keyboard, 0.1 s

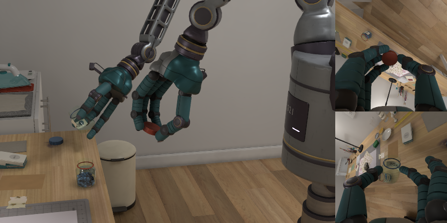R -288 616 1614, -59 57 -57, -11 64 76, 57, tips 0 -44 231, 37 124 232, 0 41 234, -37 124 232. L -26 512 1282, -38 93 2, 66 28 -70, 48, tips 0 34 232, 37 -18 230, 0 -42 235, -37 -19 231. Camera 796, 1 34 94, 100 -2 0

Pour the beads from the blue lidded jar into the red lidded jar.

R> a3 w14 i3 q1 j5 x15 L> x15
